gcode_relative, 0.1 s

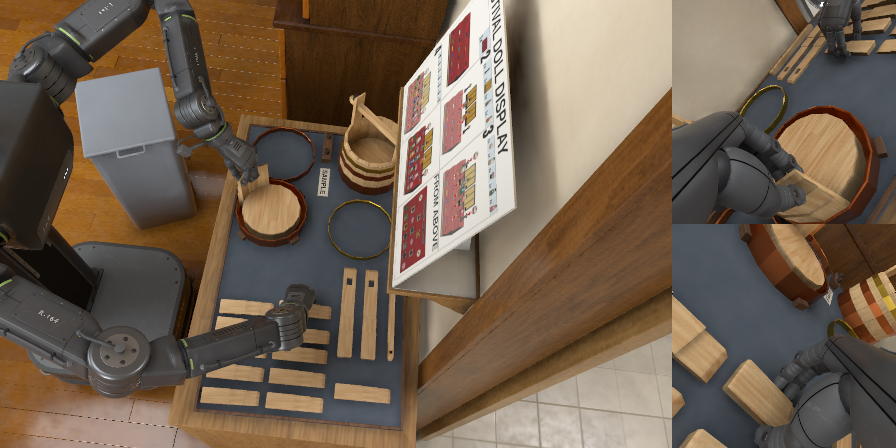R 626 -114 24, 15 1 -99, 0 100 1, 32, tips 13 17 105, 20 61 106, 5 61 105, -8 34 56, -18 33 50. L 466 151 127, 0 -3 -100, -95 31 -1, 4, tips 13 -30 105, 21 -46 106, 6 -47 105, -9 -36 47, -18 -35 43. Base. Camera 669 -495 1183, 2 46 -89, 99 8 6

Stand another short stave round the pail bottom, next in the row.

T1 G91 G1 X0.0 Y0.0 Z0.0 A0.0 B0.0 C0.0 S24.7
T1 M100 (thumb) 0.0 -2.1 1.0
T1 M100 (index) 0.0 -4.0 1.0
T1 M100 (middle) 0.0 -2.6 1.0
T2 G91 G1 X0.0 Y0.0 Z0.0 A0.0 B0.0 C0.0 S7.4
T2 M100 (thumb) -0.2 1.8 0.1
T2 M100 (index) 0.0 -2.3 0.1
T2 M100 (middle) 0.1 -1.9 0.1
